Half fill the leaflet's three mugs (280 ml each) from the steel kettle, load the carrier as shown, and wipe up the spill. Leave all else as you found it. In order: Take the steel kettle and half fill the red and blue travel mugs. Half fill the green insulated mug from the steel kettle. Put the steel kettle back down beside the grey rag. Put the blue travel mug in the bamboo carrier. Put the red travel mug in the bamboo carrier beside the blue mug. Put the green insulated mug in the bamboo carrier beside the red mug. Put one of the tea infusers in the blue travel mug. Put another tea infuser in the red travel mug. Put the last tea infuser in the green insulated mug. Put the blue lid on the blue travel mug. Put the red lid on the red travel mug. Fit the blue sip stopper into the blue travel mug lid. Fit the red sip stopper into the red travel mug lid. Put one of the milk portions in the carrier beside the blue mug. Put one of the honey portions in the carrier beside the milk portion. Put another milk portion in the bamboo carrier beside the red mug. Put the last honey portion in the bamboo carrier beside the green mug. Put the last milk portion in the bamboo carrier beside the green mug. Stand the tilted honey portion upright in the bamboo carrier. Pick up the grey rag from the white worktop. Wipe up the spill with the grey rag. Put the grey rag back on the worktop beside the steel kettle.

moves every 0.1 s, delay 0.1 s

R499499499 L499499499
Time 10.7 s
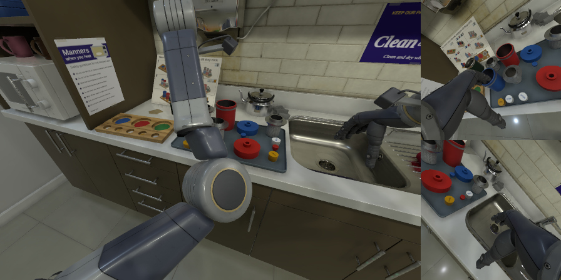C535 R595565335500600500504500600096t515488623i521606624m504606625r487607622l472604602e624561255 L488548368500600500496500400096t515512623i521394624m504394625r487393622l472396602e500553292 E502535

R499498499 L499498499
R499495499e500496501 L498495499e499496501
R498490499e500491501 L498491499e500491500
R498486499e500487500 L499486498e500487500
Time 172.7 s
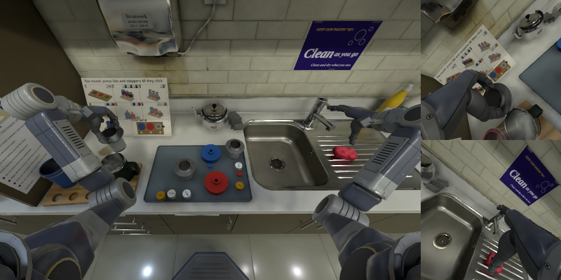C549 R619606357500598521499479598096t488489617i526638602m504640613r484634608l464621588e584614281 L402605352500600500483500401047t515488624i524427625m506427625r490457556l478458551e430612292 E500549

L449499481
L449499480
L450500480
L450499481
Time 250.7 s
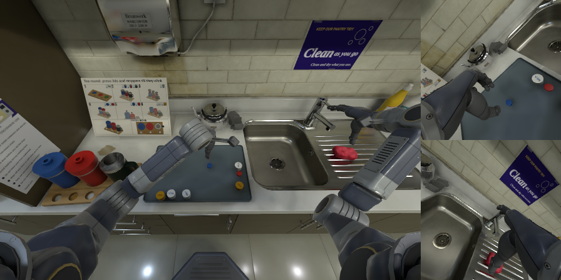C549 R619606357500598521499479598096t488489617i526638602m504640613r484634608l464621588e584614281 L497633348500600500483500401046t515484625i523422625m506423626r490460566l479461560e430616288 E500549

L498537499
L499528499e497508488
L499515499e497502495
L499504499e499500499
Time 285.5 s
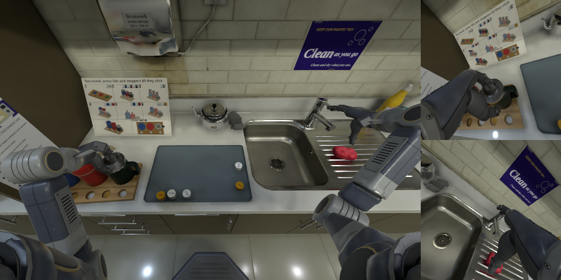C549 R619606357500598521499479598096t488489617i526638602m504640613r484634608l464621588e585614281 L412618325512599510539504408046t515484624i523423626m507422625r490460566l479461560e420629250 E500549

L547516488502487495500
L547517487503486495500
L546517487503486494500
L545516487502486494500
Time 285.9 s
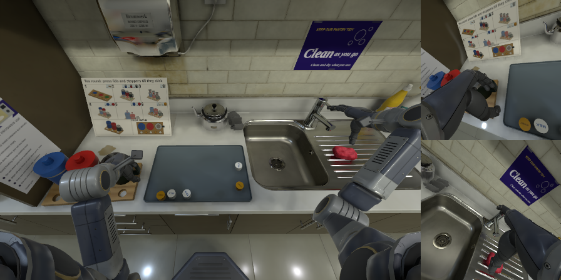C549 R619606357500598521499479598096t488489617i526638602m504640613r484634608l464621588e584614281 L436626320519597518560503420046t515484624i523423626m507422625r490460566l479461560e449633235 E500549

L545516487502486495500
L543516488502486495500
L537514490502489496500e522487469
L527510492502492497500
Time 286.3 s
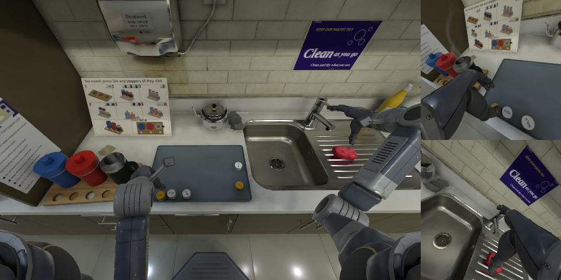C549 R619606358500598521499479598096t488489617i526638602m504640613r484634608l464621588e584614281 L453632316521595524573501432046t515484624i523423626m507422625r490460566l479461560e461630222 E500549

L514506495501495498500
hold
hold
hold
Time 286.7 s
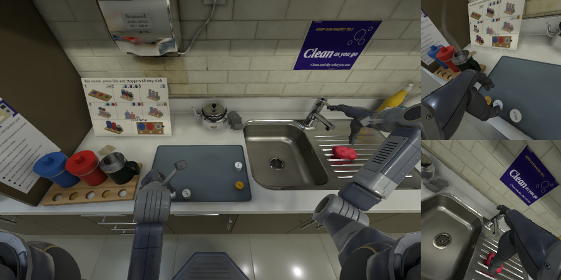C549 R619606358500598521499479598096t488489617i526638602m504640613r484634608l464621588e584614282 L459634315521594527577500436046t515484624i523423626m507422625r490460566l479461560e465626216 E500549

hold
hold
L498500499
hold
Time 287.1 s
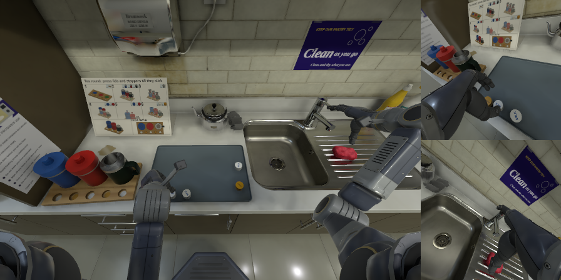C549 R619606358500598521499479598096t488489617i526638602m504640613r484634608l464621588e584614282 L459634315522594526577500436046t515484624i523423626m507422625r490460566l479461560e465626216 E500549

L498500499
hold
hold
hold
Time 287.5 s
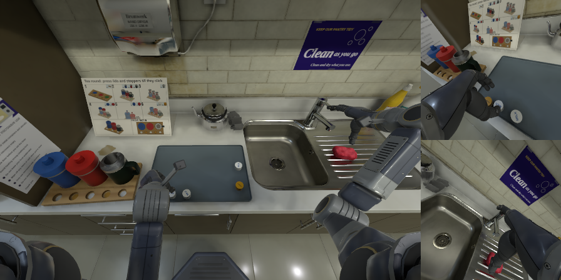C549 R619606358500598521499479598096t488489617i526638602m504640613r484634608l464621588e584614281 L458634315522594526577500436046t515484624i523423626m507422625r490460566l479461560e465626216 E500549

Lt500501501i500498500m500502499
Lt499508501i498490501m499514493
Lt499518501i495480500m498529476
Lt500524499i495476498m499529462
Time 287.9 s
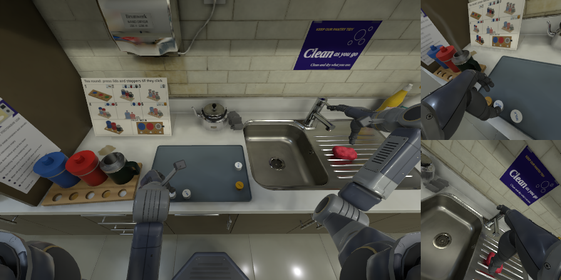C549 R619606358500598521499479598096t488489617i526638602m504640613r484634608l464621588e584614281 L458634315522594526577500436051t515491625i522413627m504437617r490460566l479461560e465626216 E500549

Lt501521498i494481497m502519460
Lm502507476
Lt500505499i497497499m500502487
Lm500501494
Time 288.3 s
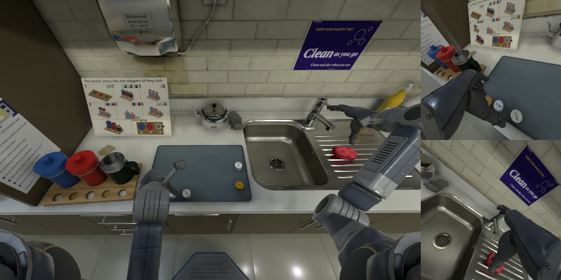C549 R619606358500598521499479598096t488489617i526638602m504640613r484634608l464621588e584614281 L458634315522594526577500436072t515512623i516394624m506456578r490460566l479461560e465626216 E500549

hold
L499506499t500491501i500508501
L499517499t500489501i500517501e497496490
L499524499t500486501i500516501e492496487
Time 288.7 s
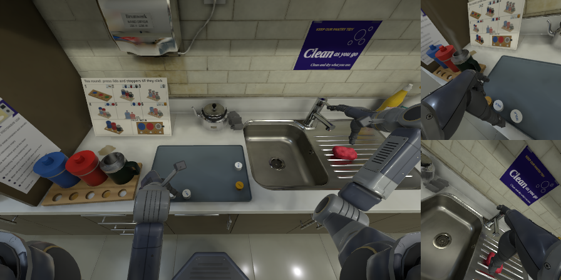C549 R619606358500598521499479598096t488489617i526638602m504640613r484634608l464621588e584614281 L458638315522594526577500436060t515505624i515403625m506457574r490460566l479461560e465626214 E500549

L499525499t500488500i500513500e491496487
L498518498t500488500i500513500e494498492
L498508498t500487500i500506500e497500497
L499502499t500494500i500506500e499500500
